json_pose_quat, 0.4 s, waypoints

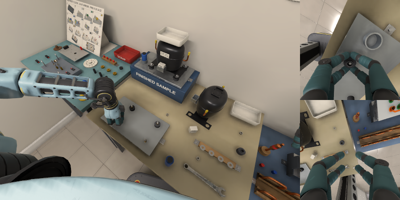R 315 -388 1035, 0 1 -100, -62 -79 -1, 24, tips 19 -20 131, 19 20 131, -19 20 131, -19 -20 131. L 357 231 844, 0 0 -100, 99 13 0, 0, tips 19 7 130, 19 -7 130, -19 -8 130, -19 6 130. Base. Camera 124 16 1379, 58 13 -80, 22 -97 0
{"right": {"position": [0.315, -0.388, 1.035], "rotation": [0.003, -0.945, 0.326, 0.000], "gripper": 0.024, "thumb": [0.019, -0.020, 0.131], "index": [0.019, 0.020, 0.131], "middle": [-0.019, 0.020, 0.131], "ring": [-0.019, -0.020, 0.131]}, "left": {"position": [0.357, 0.231, 0.844], "rotation": [0.001, -0.661, -0.751, 0.000], "gripper": 0.000, "thumb": [0.019, 0.007, 0.130], "index": [0.019, -0.007, 0.130], "middle": [-0.019, -0.008, 0.130], "ring": [-0.019, 0.006, 0.130]}, "base": [0.000, 0.000, 0.000]}

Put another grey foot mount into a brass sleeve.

{"right": {"index": [0.019, 0.021, 0.131]}, "left": {"position": [0.357, 0.231, 0.831], "thumb": [0.018, 0.004, 0.129], "index": [0.019, -0.002, 0.127], "middle": [-0.019, -0.002, 0.128], "ring": [-0.019, 0.001, 0.127]}}
